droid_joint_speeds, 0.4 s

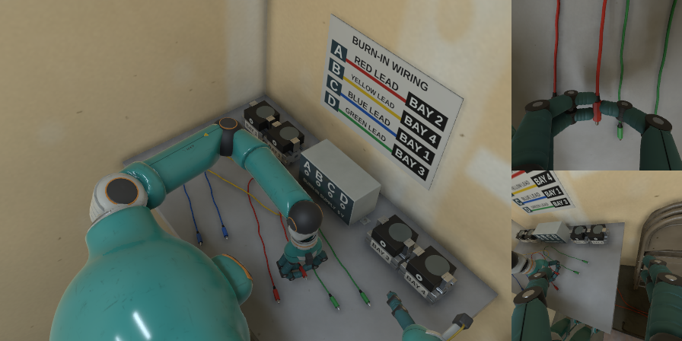R joints 99 134 -68 139 -57 47 -70, 359 -314 302, 63 38 -68, 25 -93 -28, 126, tips 0 -75 146, 12 74 147, -12 74 147. L joints 89 36 -72 114 79 -92 -103, 368 14 41, 6 2 -100, 95 -32 5, 4, tips 0 12 128, 12 -9 130, -12 -10 129. Torso joints 467. Base. Camera -119 -468 1148, 40 55 -74, 81 -59 0

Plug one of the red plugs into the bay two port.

[0.00, 0.00, 0.00, 0.00, 0.00, 0.00, 0.00, 0.00, 0.000, 0.000, 0.000, 0.000, 0.000, 0.000, 0.000, 0.000, 0.000, 0.13, 0.40, 0.14, 0.49, -0.18, -0.22, 0.83, 1.00, 0.000, 0.000, 0.000, 0.000, 0.000, 0.000, 0.000, 0.000, 0.000, 0.000, 0.000, 0.000, 0.000]
